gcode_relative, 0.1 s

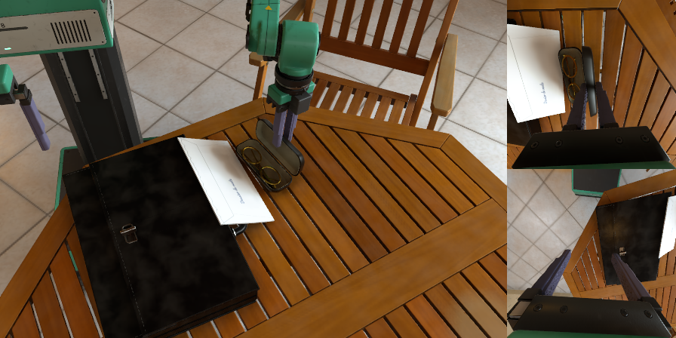R 464 -1 980, 0 0 -100, 0 100 0, 80. L 352 448 796, 5 -9 -99, -44 89 -11, 16. Camera 1025 280 1556, -62 10 -78, 16 99 0

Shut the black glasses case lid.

T2 G91 G1 X1.2 Y-2.9 Z0.4 A3.6 B1.8 C0.1 S0.0
